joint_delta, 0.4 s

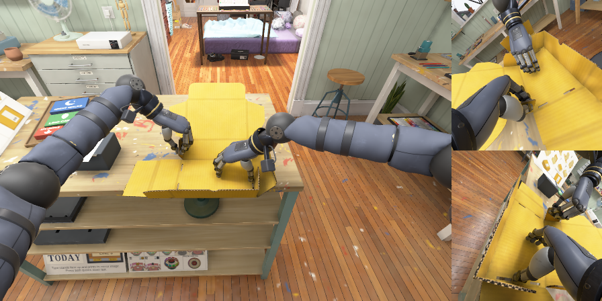R joints 87 33 -99 90 99 -43 -25, 561 -38 17, 7 -1 -100, 25 97 1, 82, tips 15 0 125, 21 96 126, 4 97 126, -13 97 122, -28 98 106. L joints 73 23 -58 54 97 -87 -62, 630 132 61, -6 1 -100, -1 100 1, 0, tips 15 -40 123, 21 -51 125, 6 -52 124, -13 -53 122, -28 -53 110. Torso joints 625. Base. Head -1 42. Camera 130 -2 504, 75 -1 -67, -2 -100 0

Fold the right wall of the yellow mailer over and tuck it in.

R487496496491500507492485t503514501i500499499m500496501r500500500l500500501 L475536498573497530517500t506462477i498522488m500511494r501506497l501504498 B500500500
